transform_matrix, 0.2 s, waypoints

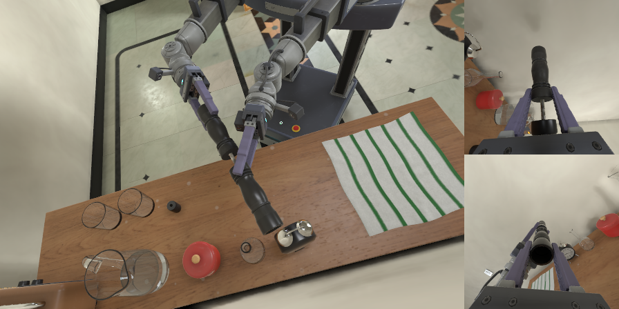R 724 45 295, 53 85 0, 46 -29 -84, 40. L 806 177 294, 96 26 -1, 1 -1 100, 40. Camera 909 320 723, -27 -37 -89, -52 83 -20
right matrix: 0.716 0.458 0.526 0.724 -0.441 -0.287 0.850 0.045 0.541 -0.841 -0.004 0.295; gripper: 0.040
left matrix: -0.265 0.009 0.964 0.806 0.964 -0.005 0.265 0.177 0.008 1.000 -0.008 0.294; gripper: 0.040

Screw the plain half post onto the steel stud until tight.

right matrix: 0.825 0.188 0.533 0.724 -0.518 -0.124 0.846 0.045 0.225 -0.974 -0.005 0.295; gripper: 0.055
left matrix: -0.267 -0.001 0.964 0.806 0.964 -0.017 0.267 0.177 0.017 1.000 0.006 0.295; gripper: 0.030
